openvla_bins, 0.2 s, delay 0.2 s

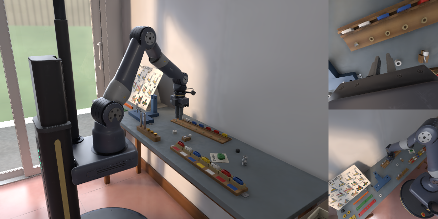R 84 43 1429, -2 95 31, 62 26 -74, 18. Base. Camera 570, 2 -95 -32

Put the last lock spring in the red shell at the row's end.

126 128 152 128 125 128 43 128 128 128
